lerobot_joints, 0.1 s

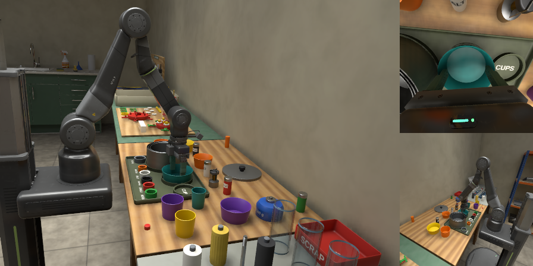R joints -3 35 112 -1 34 -6, 426 -49 42, 0 -1 -100, 17 -99 1, 90. Torso joints 480. Base. Camera 142 -1135 533, 31 91 -28, 95 -30 6
{"j1.pos": -2.7, "j2.pos": 34.6, "j3.pos": 111.7, "j4.pos": -0.6, "j5.pos": 33.6, "j6.pos": -6.4, "grip.pos": 82, "t1.pos": 480.2, "forward.pos": 0.0, "left.pos": 0.0, "turn_left.pos": 0.0}

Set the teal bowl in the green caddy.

{"j1.pos": -2.4, "j2.pos": 34.7, "j3.pos": 111.4, "j4.pos": 0.2, "j5.pos": 34.1, "j6.pos": -7.3, "grip.pos": 73, "t1.pos": 480.1, "forward.pos": -0.1, "left.pos": 0.2, "turn_left.pos": 0.0}
